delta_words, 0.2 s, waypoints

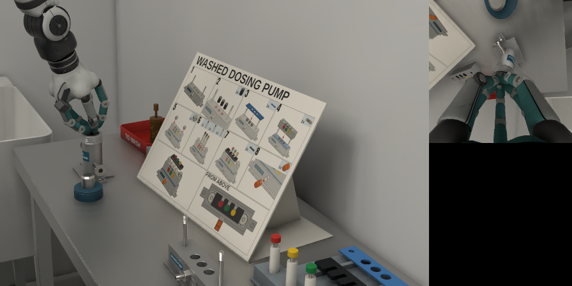R -256 505 1451, 25 92 29, -55 -11 83, 9, tips 0 -12 146, 12 -4 147, 7 10 146, -8 10 147, -13 -4 147. Camera 621, 1 35 94, 100 -2 0

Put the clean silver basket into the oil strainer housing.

R right 0 tipaway 0 open 1t500500500i500500500m500500500r500500499l500500500
